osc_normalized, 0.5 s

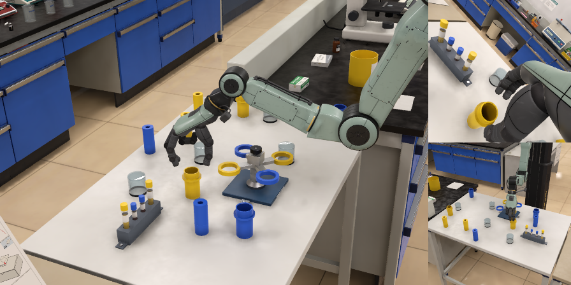R 564 356 947, 0 0 -100, 77 64 0, 66, tips 19 13 149, 31 99 150, 8 99 150, -13 49 80. Base. Camera -585 1250 1755, 68 -58 -46, -66 -75 -3

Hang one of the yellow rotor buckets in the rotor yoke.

[-0.020, 0.022, -0.119, 0.000, 0.000, 0.000, 0.04, 0.003, 0.040, 0.003, 0.000, -0.043, 0.000, 0.000, -0.045, -0.002, 0.000, 0.000, 0.000, 0.000, 0.000, 0.000]
